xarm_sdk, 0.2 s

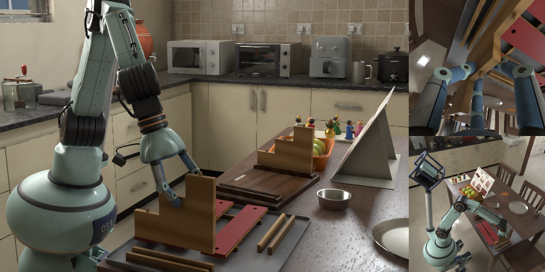R 409 -360 900, 33 -5 -94, 15 99 0, 22, tips 0 -9 147, 20 13 146, -20 13 146. Base. Camera 748 -1240 1261, -29 93 -24, 95 30 -1
arm.set_servo_cartesian([409.4, -360.1, 900.4, -179.9, 19.8, 171.5])
arm.set_gripper_position(132)
arm.move_thumb(0.0, -9.2, 146.8)
arm.move_index(19.8, 13.4, 146.3)
arm.move_middle(-20.1, 13.0, 146.5)
base.move(0.0, 0.0, 0.0)

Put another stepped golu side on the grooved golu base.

arm.set_servo_cartesian([417.5, -308.4, 908.4, -180.1, 19.9, 170.7])
arm.set_gripper_position(42)
arm.move_thumb(0.0, 7.4, 137.2)
arm.move_index(17.1, 2.5, 143.2)
arm.move_middle(-17.8, 0.9, 143.2)
